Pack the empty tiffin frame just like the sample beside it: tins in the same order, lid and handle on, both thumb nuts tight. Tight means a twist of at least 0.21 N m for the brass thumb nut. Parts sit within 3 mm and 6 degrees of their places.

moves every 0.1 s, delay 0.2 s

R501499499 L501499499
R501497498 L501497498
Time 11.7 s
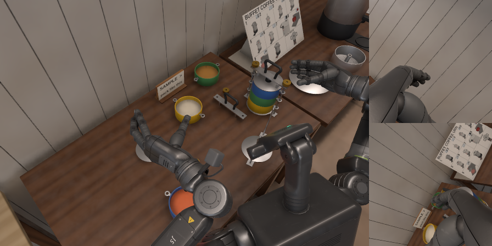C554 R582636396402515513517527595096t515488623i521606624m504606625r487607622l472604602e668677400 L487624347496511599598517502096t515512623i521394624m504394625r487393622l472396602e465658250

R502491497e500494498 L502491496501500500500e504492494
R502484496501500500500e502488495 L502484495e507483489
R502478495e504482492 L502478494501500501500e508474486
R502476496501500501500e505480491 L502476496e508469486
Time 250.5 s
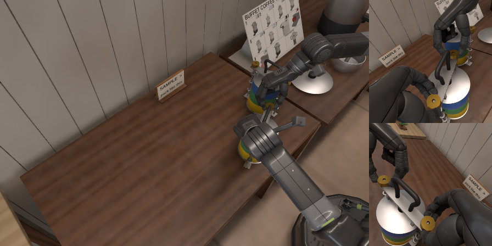C554 R571674396499595469400501509021t515529624i524565625m507564625r490541558l478541553e673637429 L555673364533594511530501405021t515473624i524436626m506437625r490457556l478458550e590642273

R503499500501516500500t502515495i499491497m499492497r500501499l500501499
R503499500501518501500t503515496
R503499501500518501500t504515496m499491497r500501499e500489500
R503499501500518500500t505517495i498490497m500490496r500501499
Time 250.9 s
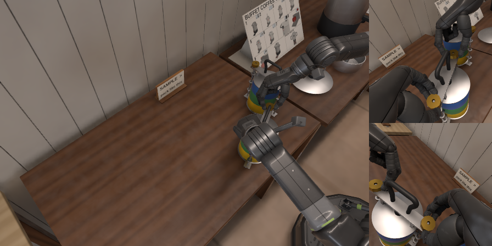C554 R571674396492595470404501529021t513529624i524565625m506565625r490542557l478542551e674634430 L555673364533594511530501405021t516473624i524436626m506436625r490457556l478458550e590642274

R502499501500519500500t506519494i498489497m500489496
R502499500501519500500t505521494
R502499500501519500500r500501500 Lt503490498i498510497m500503499
R502499500500519500500t505521493
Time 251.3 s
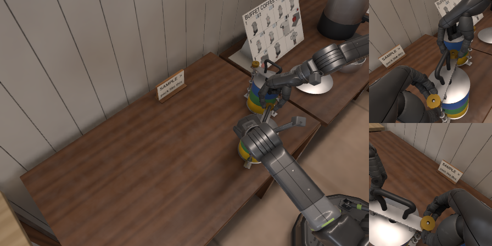C554 R572674396484595474415500553020t514529624i524564625m507564625r490542556l478542551e674630429 L555673364533594511530501405021t515473624i524436626m506436625r490457556l478458550e590642274

R502499500500519500500
R502499500500516500500 Lt503488497i498511497m500504499
R502500501500512500500t508521493m498489495e493494490 Lt503487496i497512496
R502500501500507500500
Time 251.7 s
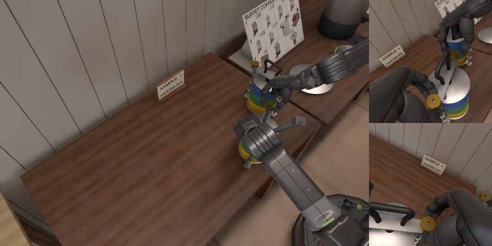C554 R571674396478595479431500572020t511529624i524564625m507565626r490543556l478542551e671628425 L555673364533594511530501405021t516472624i525436626m506437625r490457556l478458550e590642274

Rt511521493m498488495
R502500501 Li498512496
hold
hold
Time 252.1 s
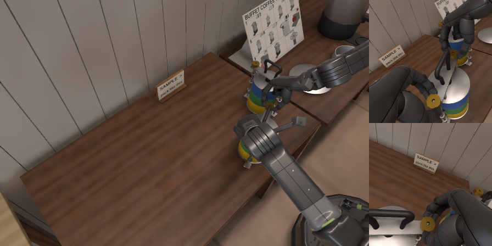C554 R572674396476595481435500576021t512528624i524564625m506565625r490543556l478542551e670627424 L555673364533594511530501405021t516472624i524436626m506437625r490457556l478458550e590642274

Rt506514496i499494498m500493497
Rt500502500i500499500m500499500
Rt499499500i500501500m500501500
Rt499499500i500502500m500502500
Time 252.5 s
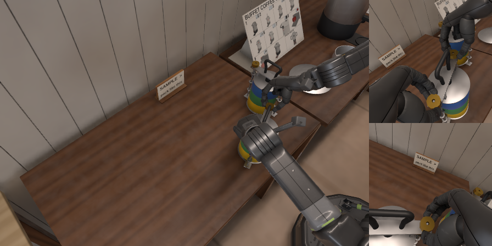C554 R572674397477595481435500576023t512526624i525564626m506565625r490543556l478542551e670627424 L555673364533594511530501405021t516472624i524436626m506437625r490457556l478458550e590642274

Rt500499500i500502500m500503500
Rt500498500i500503500m500504501
Rt501494500i500507500m500507500r500499502l500499502
Rt502494500i499506500r500497504l500499503
Rt502496500r500498506l501498505
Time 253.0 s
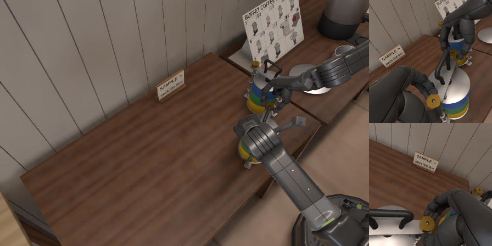C554 R572674397477595480436500577030t512524624i525568625m506570626r490543556l478542552e670627424 L555673364533594511530501405021t516473624i524437626m506437625r490457556l478458550e590642274

Rt502499500r500499504l501499503
Ri500501500l501498504
Rr500500502
R502499500500497500500l500499503
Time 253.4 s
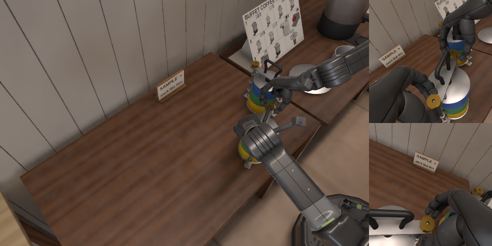C554 R572674396477595480436500576038t514520624i524573625m506573625r490541562l479540556e670627424 L555673364533594511530501405021t516473624i524437626m506437625r490457556l478458550e590642274

R502499500500490500500r500500502 Lt502487497
R501499501500482500500r500500502
R500499502500473500500r500500502
R500499502499466500500
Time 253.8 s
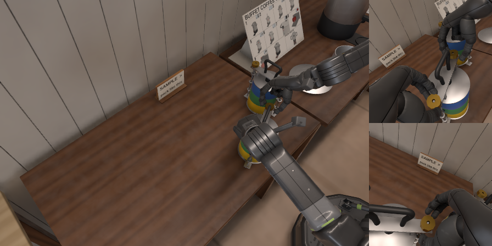C554 R572674396480595478426500567038t515520624i524573626m506573625r490541564l478539559e672628426 L555673364533594511530501405021t516473624i524437626m506437625r490457556l478458550e590642274

R500498502499463500500
R500498501499465500500
R500498500499472501500
R500499500499481501500
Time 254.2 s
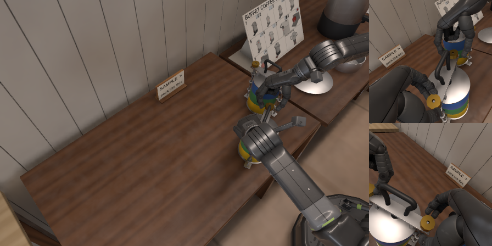C554 R572674397494595470403502524038t515520624i524573626m506573625r490541566l478539559e674635430 L555673364533594511530501405021t516473624i524437626m506437625r490457556l478458550e590642274

R501499500500491501500
R502499500
hold
hold
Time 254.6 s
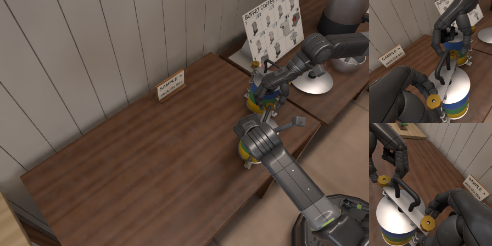C554 R571674396498595469400501507038t515520624i524573626m506573625r490541566l478539559e673637429 L555673364533594511530501405021t516473624i524437626m506437625r490457556l478458550e590642273

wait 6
Lt501486497
Rt500503500i500496500m500497500
Rt500504500i500495500m500495500
Rt500504500i500494500
R501499500500500499500t500504500i500494500m500495500
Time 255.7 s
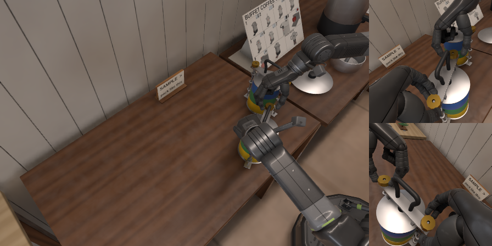C554 R571674396498595469400501507033t515522624i524570626m506571625r490541566l478539559e673637429 L555673364533594511530501405021t516473624i524437626m506437625r490457556l478458550e590642274

Rt500503500i500494500m500495500
Rt500503500i500499500m500495500
Rt500504500m500495500
Rm501500500
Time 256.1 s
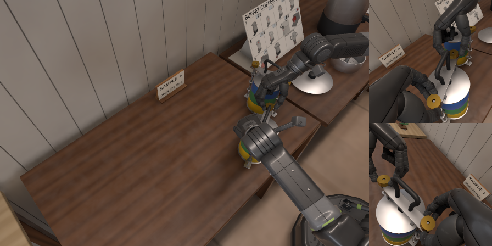C554 R571674396499595469400502507024t515527624i524567626m506565626r490541566l478539559e672637428 L555673364533594511530501405021t516473624i524437626m506437625r490457556l478458550e590642274

Ri499495499m500498499
Rt501511497i499490498m500493497r500500498l501500498
R502499500t502519493i498487496m499489495r500500497
Rt502521493i498487496m499488495l501501497
Rt503521493i498486496r500500497
Rr500500497l501500498
Rm500489496l500500498
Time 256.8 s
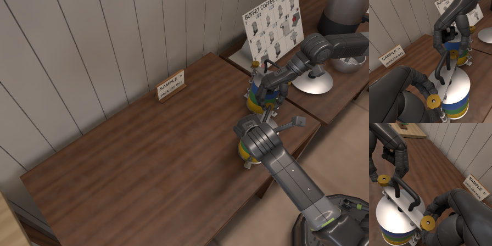C554 R571674396499595469400502507020t514529624i524565626m505564625r490541562l479540556e673637428 L555673364533594511530501405021t516473624i524437626m506437625r490457556l478458550e590642274

Rr500500497l500500498
hold
Rt503521493r499501497l500501498
R502498500500501501500
R502498500500504501500e501495501
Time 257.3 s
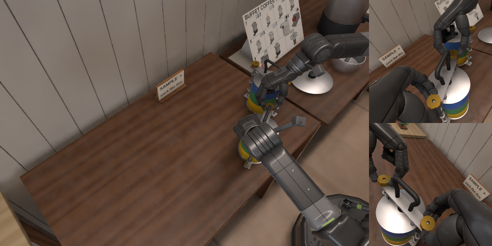C554 R571674396499595469400502507020t515529624i524564626m506563625r490541559l479540554e673637428 L555673364533594511530501405021t516473624i524437626m506437625r490457556l478458550e590642273

R503498500500508500500r500501498l500501498
R503498500500513500500
R503499500500517500500
R503499500501518500500
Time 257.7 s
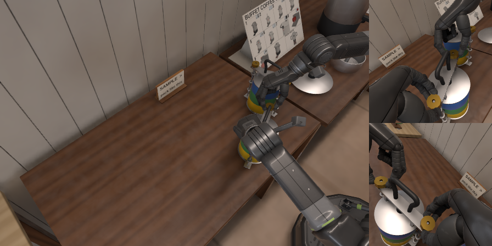C554 R571674396496595469402501518020t513529624i524564626m506564625r490542556l478541551e674635429 L555673364533594511530501405021t516473624i524437626m506437625r490457556l478458550e590642273

R503499500501519500500
R503499500500519500500
R502499499500519500500e498490495
R502499499500519500500t507521493m500488495r500501500
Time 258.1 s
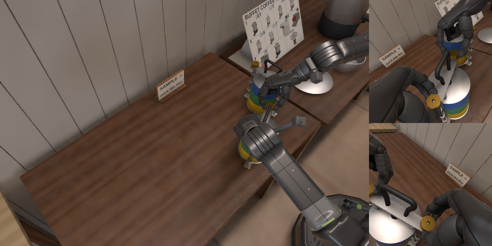C554 R572674396488595472410501543020t513529624i525564626m506564625r490542556l478542551e674631430 L555673364533594511530501405021t516473624i524437626m506437625r490457556l478458550e590642274

R502499499500519500500
R502499499501519500500
R502499499501518500500
R502500499500514500500t510523493i497489496
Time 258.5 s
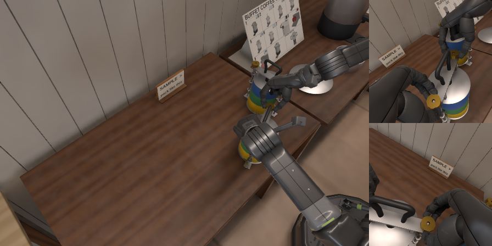C554 R572674396481595476424501565020t511528624i525563626m507564625r490543556l478542551e672628426 L555673364533594511530501405021t515473624i524437626m506437625r490457556l478458550e590642274

R502500500500511500500
hold
Rt512523493
R502500501
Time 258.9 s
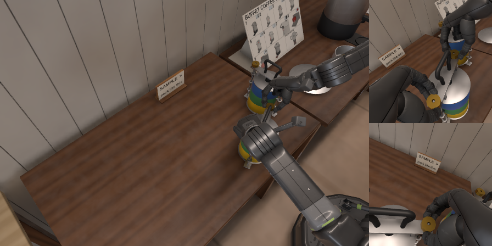C554 R572674396477595480435500576020t511528624i524563626m507565626r490543556l478542551e670627424 L555673364533594511530501405021t515472624i524436626m506437625r490457556l478458550e590642274

hold
hold
hold
hold
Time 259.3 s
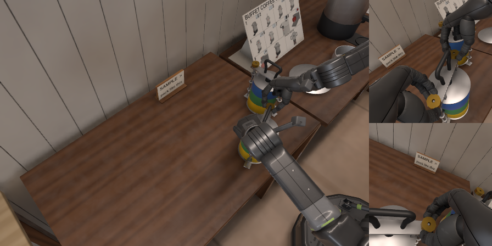C554 R572674396477595480435500576020t516528624i524562625m507564625r490543556l478542551e670627424 L555673364533594511530501405021t515472624i524436626m506437625r490457556l478458550e590642274

Rt504518495i499492498m499490496
Rt501507498i500497499m499496498
Rt500499500i500501500m500501500
Rt500499500
Rt500498500i499502500m500502500
Rt500498500i500502500m500503501
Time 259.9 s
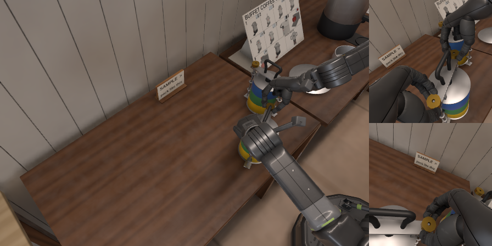C554 R572674396477595480435500576023t516526624i524564626m507565625r490543556l478542551e670627424 L555673364533594511530501405021t515472624i524436626m506437625r490457556l478458550e590642274

Rt500496500i500506500m500506500r500500501l500500501
Rt499494500i500508500m500509500r500500503l500499504
Rt499496500m499506500r500499503l500499503
Rm499502500r500498507l501498505
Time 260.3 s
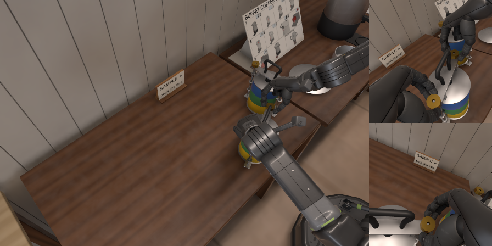C554 R572674396477595480435500576033t516522624i524569626m507571625r490542557l478541552e670627424 L555673364533594511530501405021t515472624i524437626m506437625r490457556l478458550e590642274

Rr500499504l500499503
Rr500500504l500500503
R501499500500499500500t500501500r500500502l500500502
R502499500500494500500
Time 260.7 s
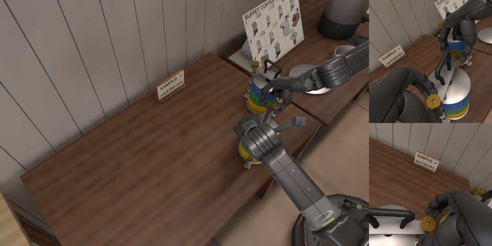C554 R572674396477595480435500576038t515520624i524573626m506573625r490541563l478540557e670627424 L555673364533594511530501405021t515472624i524437626m506437625r490457556l478458550e590642274

R502498501499486500500r500500502l501500501e507501509
R502498502499476501500r500500502l501500501
R501498503499468501500
R500499502499464500500r500499501
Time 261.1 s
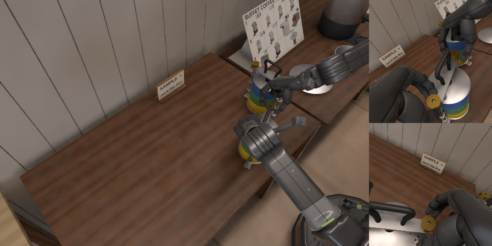C554 R572674396482595476422501562037t515521624i524573626m506573625r490541565l479540559e673628427 L555673364533594511530501405021t515472624i524437626m506437625r490457556l478458550e590642274

R499498502499464500500
R499498500499470501500
R500498500500477501500
R501499500500487500500
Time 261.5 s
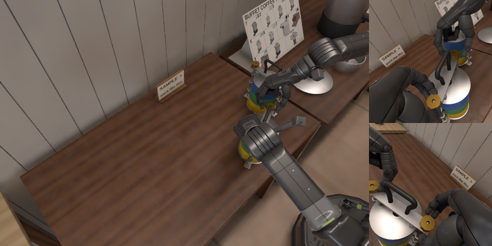C554 R572674396495595469402502519037t515521624i523573626m506573625r490540566l479540559e674635430 L555673364533594511530501405021t515473624i524437626m506437625r490457556l478458550e590642274

hold
hold
hold
hold
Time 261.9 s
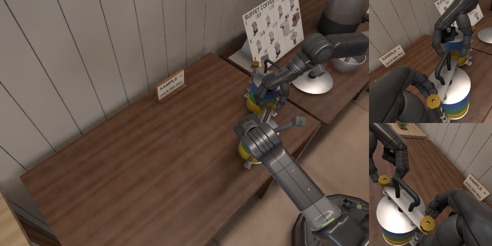C554 R572674396499595468400502507037t515521624i523573626m506573625r490540566l479540559e673637429 L555673364533594511530501405021t515473624i524437626m506437625r490457556l478458550e590642274

Rt500505500i500494500m500495500
hold
Ri500494500m500495500
Rt500504500i500494500m500495500
Ri500494500m500495500
Rt499504500i500499500m500495500
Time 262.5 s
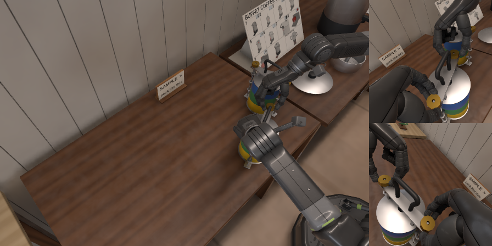C554 R572674396499595468400502508027t516525624i524567626m506568625r490540566l479540559e673637429 L555673364533594511530501405021t515473624i524437626m506437625r490457556l478458550e590642274

Rt500501500i500497499m500499500
Rt500509498i499493498m500497498r500500499
Rt501517495i499489497m500493497r500500497l500500497
Rt502520494i498488496m500491496
Rr500500497
Rt502519494i498488496m499491496r500500497l501501498
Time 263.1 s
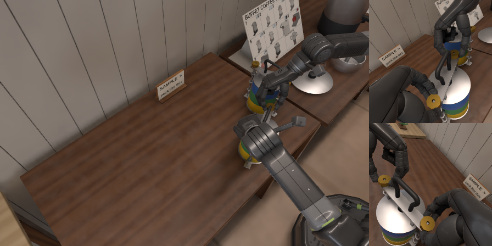C554 R572674396499595468400502508022t515528624i524564626m506564625r490540564l479540557e673637429 L555673364533594511530501405021t515473624i524437626m506437625r490457556l478458550e590642274

Rm499491497l501501498
Rr500500497l500501498
Rt502517495i498489497m500492497r500500497l500500498
Rt502516495i498490497m500493497l500500498
R502498500500502501500r500501497l500500498
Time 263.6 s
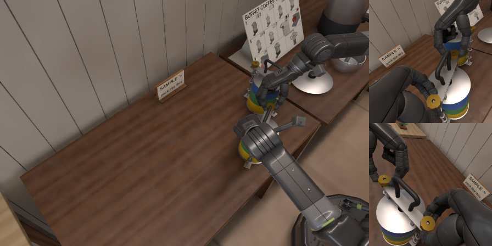C554 R572674396499595468400502508021t515528624i524564626m506564625r491540560l479541554e673637429 L555673364533594511530501405021t515473624i524437626m506437625r490457556l478458550e590642274

R502498500500505501500l500501498e502494502
R503498500500509500500
R503498500501514500500r499501499l500501499
R503499500501517501500
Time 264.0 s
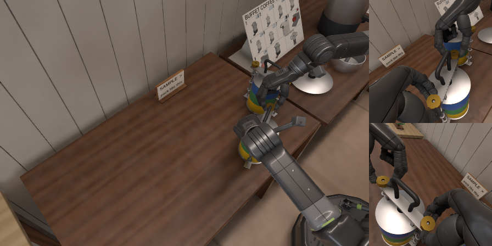C554 R572674396497595468401501514021t515528624i524564626m506564625r491541557l479541551e674635430 L555673364533594511530501405021t515473624i524437626m506437625r490457556l478458550e590642274

R503498501500518501500
R503499501500519500500t505517496i498489497m500491497r500502499
R502499501501519500500t506519494i498487496m500490496
R502499500501519500500t507521494i497486496m500489496
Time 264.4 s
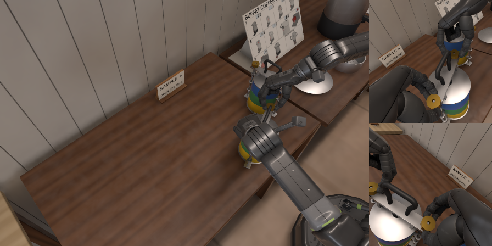C554 R572674396488595471408501539020t513529624i525564626m506564625r490542556l478542551e675631430 L555673364533594511530501405021t515473624i524437626m506437625r490457556l478458550e590642274

R503499500500519500500t507522493
R503499500500519500500t508522493e495490491
R503499500501519500500
R502499500501517500500
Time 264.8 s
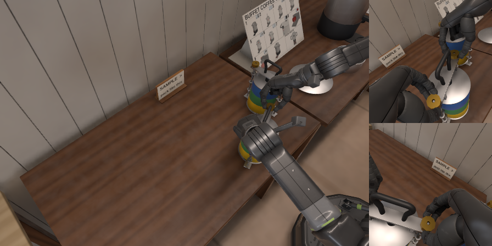C554 R572674396481595475421500561020t512529624i525563626m507564625r490543556l478542551e673627428 L555673364533594511530501405021t515472624i524436626m506437625r490457556l478458550e590642274

R502499500500514500500
R503499501500509500500t510522492
R503500502500505500500
Rt511522493m498488495
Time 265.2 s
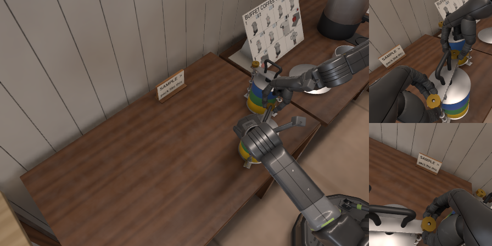C554 R572674396477595480434499575020t511529624i524562626m507565626r490543556l478542551e671625424 L555673364533594511530501405021t515472624i524436626m506437625r490457556l478458550e590642274

hold
hold
R502500502t512523493
hold
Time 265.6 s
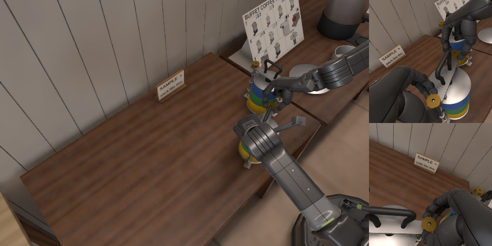C554 R572674396476595481435499576020t513528624i524562626m507564625r490543556l478542551e671625424 L555673364533594511530501405021t515472624i524436626m506436625r490457556l478458550e590642274

Rt509519495i498491497m499490496
Rt502507498i499496499m500496499
Rt498500500i500501500m500501500
Rt499499500i500501500m500502500
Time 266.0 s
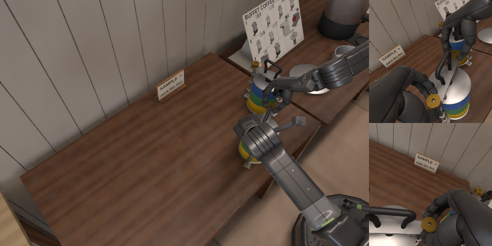C554 R572674396476595481435499576021t514527624i524562626m506564625r490543556l478542551e671625424 L555673364533594511530501405021t515472624i524436626m506436625r490457556l478458550e590642274

Rt499499500i500502500m500503500
Rt499499499i500502499m500503500 Lt503487496m500505498
Rt500496499i500506499m500505500r500499501l500500501
Rt501493499i499511499m500506500r500498504l500498504
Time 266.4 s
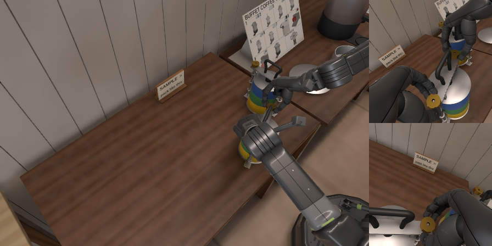C554 R572674396476595481436499577026t513525624i524565626m507567625r490543556l478542551e671625424 L555673364533594511530501405021t515472624i524436626m506436625r490457556l478458550e590642274

Rt502495500i499508500l500499503
Rt501499501i500504500r500499506l501498505
Rt501501501r500499505l500500503
Ri500499500r500499504l500500503
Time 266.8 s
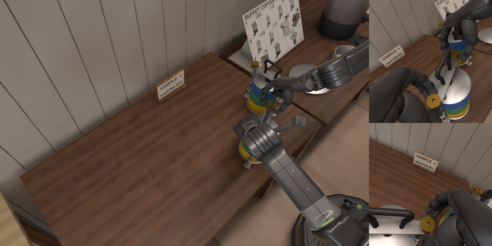C554 R572674396476595481436499576039t514519624i523574625m507573625r490541560l478540555e671625424 L555673364533594511530501405021t516472624i524436626m506437625r490457556l478458550e590642274

R502498500500499500500r500500502l500500502
R502499500500492500500r500500502
R502499502499484500500r500500502
R502499503499474499500l500500501
